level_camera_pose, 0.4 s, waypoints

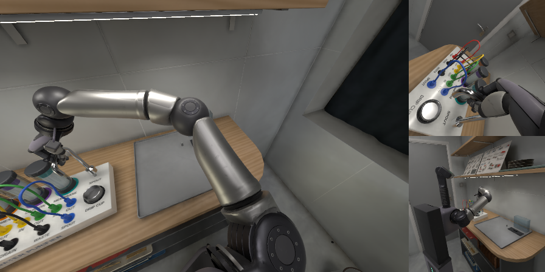R -418 336 234, 0 100 -1, -98 0 -19, 0, tips 14 42 102, 20 41 104, 4 35 100, -9 36 47. Base. Head -43 45. Camera 1411, 0 70 71, 100 0 0
R395584309500600499402500481000t500500500i500500500m500500500r500500500 B500500500 E500500

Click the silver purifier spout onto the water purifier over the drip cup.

R395585309500600499404499473000t505528481i493480488m499493496
